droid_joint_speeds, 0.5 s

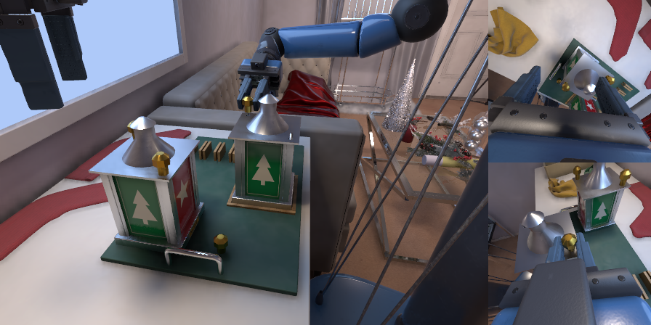R joints 33 -10 93 65 -97 -100, 396 -185 981, 35 84 -41, 92 -38 0, 25. L joints -14 37 73 1 -108 -155, 630 73 1097, 3 -2 -100, 18 -98 3, 94. Torso joints 845. Base. Camera 439 402 1179, -5 -86 -51, -100 6 0

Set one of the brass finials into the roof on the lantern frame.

[0.00, 0.02, -0.07, -0.01, 0.02, -0.04, 0.84, 0.00, 0.01, -0.01, 0.00, 0.01, 0.00, 0.00, 0.000, 0.000, 0.000, 0.000]
